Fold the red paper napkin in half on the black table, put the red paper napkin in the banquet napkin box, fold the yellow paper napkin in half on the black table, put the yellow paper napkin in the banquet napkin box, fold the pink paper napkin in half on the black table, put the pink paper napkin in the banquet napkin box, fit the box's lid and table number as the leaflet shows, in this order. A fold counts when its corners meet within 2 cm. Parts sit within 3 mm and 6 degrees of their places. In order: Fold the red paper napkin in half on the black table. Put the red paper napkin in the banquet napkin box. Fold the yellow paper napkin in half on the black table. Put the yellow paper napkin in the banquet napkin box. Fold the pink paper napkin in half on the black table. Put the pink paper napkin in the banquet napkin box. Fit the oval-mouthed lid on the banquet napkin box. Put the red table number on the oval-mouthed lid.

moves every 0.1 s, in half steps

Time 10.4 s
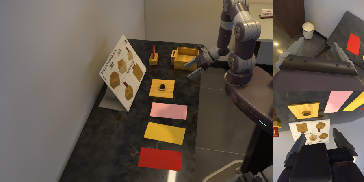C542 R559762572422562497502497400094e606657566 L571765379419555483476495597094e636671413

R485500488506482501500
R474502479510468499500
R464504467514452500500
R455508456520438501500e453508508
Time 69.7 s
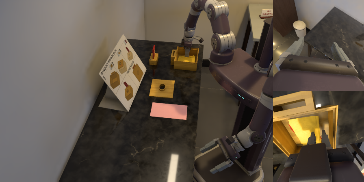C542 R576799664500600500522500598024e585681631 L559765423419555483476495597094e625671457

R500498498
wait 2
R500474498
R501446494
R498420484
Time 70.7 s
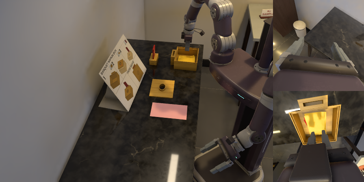C542 R573779654500600501515499599024e585663618 L559765423419555482476495597094e625671457

R465498397498462500500
R463508393498460500500
R465508393498460500500
R465508393498460500500
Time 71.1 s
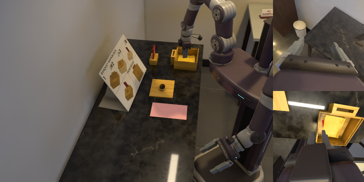C542 R565780633500600501488499599024e579658608 L559765423419556482476495597094e625671457

R463510393498458500500
R463512393498458500500
R463514395498460502500
R465516393498460502500e465508443
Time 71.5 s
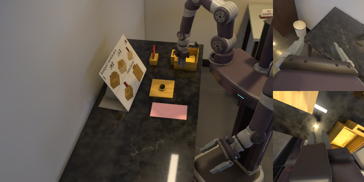C542 R557782612500600501460499592024e571658597 L559765422419556482476495597094e625671457

R465516393498460502500e463510439
R463518391498460500500e462512435 Le500500500
R463518391498460500500
R463520391498458502500
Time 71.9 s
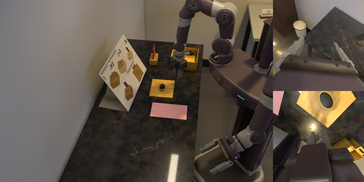C542 R550786591501600501436499577024e564660584 L559765422419556482476495597094e625671457

R466524389498458502500
R466526389498460502500
R468526389498460502500
R468528389496460499500
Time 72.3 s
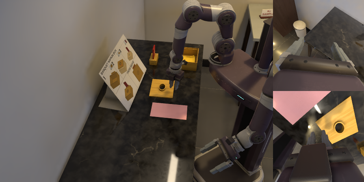C542 R542791569500600502416499555024e558665568 L559765422419556482476495597094e625671457

R470530389496460499500
R469528391498460500500
R468524399498462502500
R476518418496468501500
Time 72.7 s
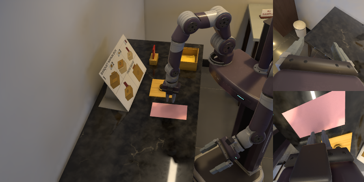C542 R534797548500600502404500530024e552672552 L559765422419556482476495597094e625671457

R485514442496478501500
R494508469498488500500
R498502488
hold
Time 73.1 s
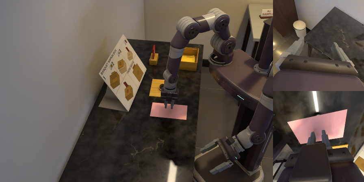C542 R532799540501600501402500519024e551674547 L559765422419556483476495597094e625671457

hold
hold
hold
hold
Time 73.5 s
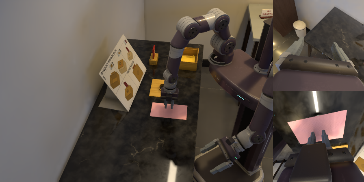C542 R532799540500600501402500519024e551674547 L559765422419556483476495597094e625671457

R502498502
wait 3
R505512505
R507526507500498502500
R507534507
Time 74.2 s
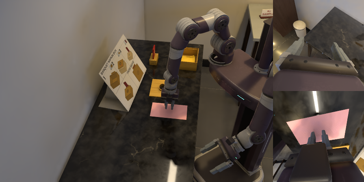C542 R533801541500600501402500519024e550676547 L559765422419556483476495597094e625671457

R505534507
R503528504
R504522502
R502512500
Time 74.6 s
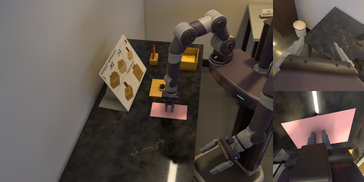C542 R533807542500600500402500518024e547681547 L559765422419556483476495597094e625671457

R502508502500500500477
hold
hold
hold
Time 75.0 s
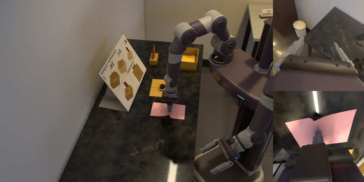C542 R533807542500600501402500518000e547681546 L559765422419555483476495597094e625671457

R502504500
R502488500
R506466501
R514442498
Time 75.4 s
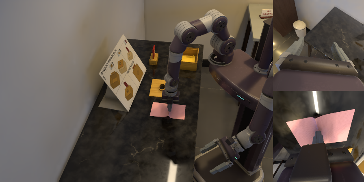C542 R533804542500600501402500518000e549679547 L559766422419556483476495597094e625671457

R527430497
R535422496
R539420495
R543432491
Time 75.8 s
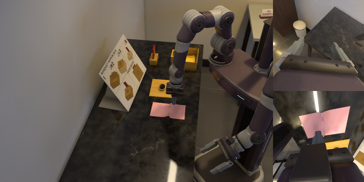C542 R540789541499600500402499518000e559664548 L559765422419555483476495597094e625671457

R541454493
R502486502
R457514509
R434530514
